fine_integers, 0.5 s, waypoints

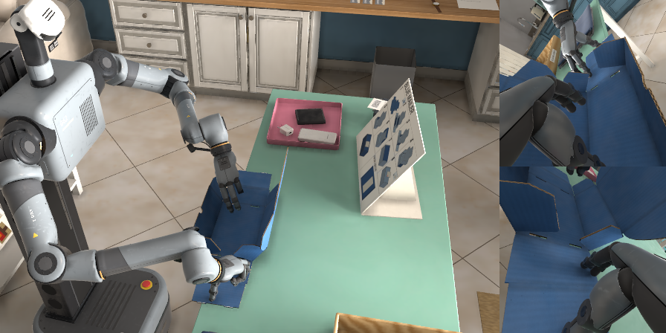R 606 -199 796, -1 5 -100, 48 88 4, 96, tips 18 -13 122, 29 105 124, 6 105 124, -13 41 67. L 550 58 880, 27 4 -96, -39 92 -7, 86, tips 16 4 123, 28 -98 124, 6 -98 125, -13 -41 66. Base. Camera 913 -1076 1985, -20 74 -64, 97 25 -2
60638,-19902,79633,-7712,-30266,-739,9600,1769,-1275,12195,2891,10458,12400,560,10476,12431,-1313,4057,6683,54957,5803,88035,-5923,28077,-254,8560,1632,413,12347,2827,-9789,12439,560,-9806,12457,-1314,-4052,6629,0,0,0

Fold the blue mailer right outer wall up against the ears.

60638,-19980,78410,-7709,-30074,-605,8551,1451,-660,12402,2877,10421,12429,560,10617,12510,-1305,4064,6684,49519,5254,88881,-18724,24804,345,8550,1680,320,12375,2809,-9805,12436,560,-9828,12457,-1317,-4050,6550,8,0,-2
